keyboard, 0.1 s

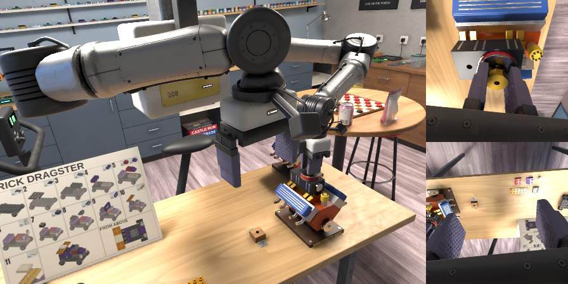R 51 213 365, 0 100 0, -86 0 -52, 94. L 246 438 706, 0 100 1, 21 1 -98, 24. Base. Camera 645, -4 43 90, 100 8 0

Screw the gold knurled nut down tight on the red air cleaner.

L> e4 x24
